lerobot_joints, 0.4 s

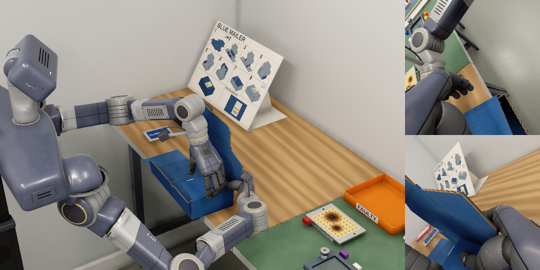R joints 49 58 -77 66 134 -55 -3, 571 -99 89, -27 93 -24, 96 28 0, 27, tips 18 32 124, 21 79 125, 4 69 125, -13 82 121, -27 70 109. L joints -4 83 -65 67 77 -88 -23, 478 -112 119, 6 27 -96, -4 96 27, 85, tips 15 3 124, 21 -97 126, 4 -97 125, -13 -97 122, -28 -98 106. Torso joints 517. Base. Camera -308 -1372 1221, 45 72 -53, 85 -53 0
{"right_j1.pos": 49.3, "right_j2.pos": 58.3, "right_j3.pos": -77.1, "right_j4.pos": 66.3, "right_j5.pos": 134.3, "right_j6.pos": -54.9, "right_j7.pos": -3.3, "right_grip.pos": 28, "right_thumb_x.pos": 17.8, "right_thumb_y.pos": 31.6, "right_thumb_z.pos": 123.8, "right_index_x.pos": 20.7, "right_index_y.pos": 78.7, "right_index_z.pos": 124.8, "right_middle_x.pos": 4.4, "right_middle_y.pos": 69.1, "right_middle_z.pos": 125.0, "right_ring_x.pos": -12.5, "right_ring_y.pos": 82.3, "right_ring_z.pos": 121.5, "right_little_x.pos": -27.3, "right_little_y.pos": 70.3, "right_little_z.pos": 109.0, "left_j1.pos": -4.1, "left_j2.pos": 83.1, "left_j3.pos": -64.9, "left_j4.pos": 66.9, "left_j5.pos": 77.4, "left_j6.pos": -88.4, "left_j7.pos": -22.6, "left_grip.pos": 89, "left_thumb_x.pos": 14.8, "left_thumb_y.pos": 2.9, "left_thumb_z.pos": 124.4, "left_index_x.pos": 20.7, "left_index_y.pos": -97.2, "left_index_z.pos": 125.7, "left_middle_x.pos": 4.4, "left_middle_y.pos": -97.4, "left_middle_z.pos": 125.4, "left_ring_x.pos": -12.6, "left_ring_y.pos": -97.4, "left_ring_z.pos": 121.7, "left_little_x.pos": -28.2, "left_little_y.pos": -98.2, "left_little_z.pos": 105.5, "t1.pos": 516.8, "forward.pos": 0.0, "left.pos": 0.0, "turn_left.pos": 0.0}

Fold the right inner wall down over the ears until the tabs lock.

{"right_j1.pos": 49.4, "right_j2.pos": 58.2, "right_j3.pos": -77.2, "right_j4.pos": 66.2, "right_j5.pos": 134.1, "right_j6.pos": -55.0, "right_j7.pos": -3.5, "right_grip.pos": 29, "right_thumb_x.pos": 15.0, "right_thumb_y.pos": 31.0, "right_thumb_z.pos": 123.8, "right_index_x.pos": 20.7, "right_index_y.pos": 78.9, "right_index_z.pos": 124.8, "right_middle_x.pos": 4.4, "right_middle_y.pos": 67.7, "right_middle_z.pos": 124.7, "right_ring_x.pos": -12.6, "right_ring_y.pos": 82.1, "right_ring_z.pos": 121.5, "right_little_x.pos": -27.3, "right_little_y.pos": 70.1, "right_little_z.pos": 109.0, "left_j1.pos": -8.3, "left_j2.pos": 82.8, "left_j3.pos": -66.3, "left_j4.pos": 62.7, "left_j5.pos": 75.9, "left_j6.pos": -87.3, "left_j7.pos": -24.8, "left_grip.pos": 89, "left_thumb_x.pos": 14.9, "left_thumb_y.pos": 3.4, "left_thumb_z.pos": 124.9, "left_index_x.pos": 20.6, "left_index_y.pos": -97.3, "left_index_z.pos": 125.6, "left_middle_x.pos": 4.4, "left_middle_y.pos": -96.7, "left_middle_z.pos": 124.7, "left_ring_x.pos": -12.6, "left_ring_y.pos": -97.0, "left_ring_z.pos": 121.8, "left_little_x.pos": -28.2, "left_little_y.pos": -98.1, "left_little_z.pos": 105.6, "t1.pos": 516.7, "forward.pos": -0.1, "left.pos": 0.0, "turn_left.pos": 0.0}
